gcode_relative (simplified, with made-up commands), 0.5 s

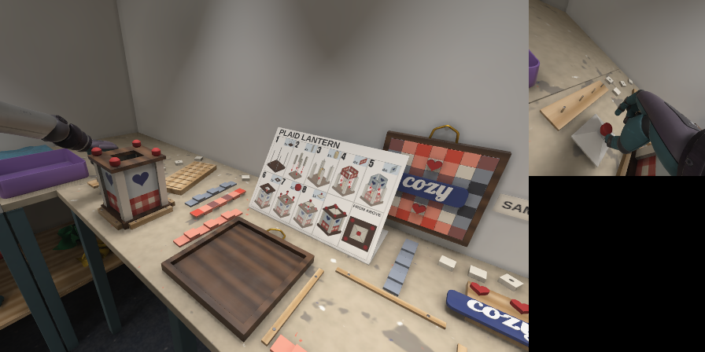R 496 642 96, 19 8 -98, 90 38 21, 25, tips 15 19 125, 15 75 125, 6 43 74, -10 40 66, -21 39 59. Base. Camera 265 -339 466, 67 62 -41, 69 -72 4

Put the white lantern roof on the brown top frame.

G91 G1 X0.1 Y-0.2 Z-22.9 A0.0 B0.0 C-0.2 S25.4
